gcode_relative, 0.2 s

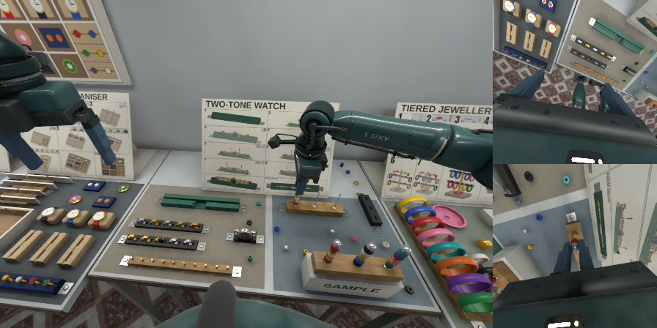R 462 -198 100, 0 0 -100, 98 -22 0, 15. L 403 259 289, 1 0 -100, 0 -100 0, 110. Base. Camera 114 -10 492, 76 -9 -64, -11 -99 0

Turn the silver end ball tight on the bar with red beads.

T1 G91 G1 X0.0 Y0.0 Z0.0 A0.0 B0.0 C0.0 S0.0
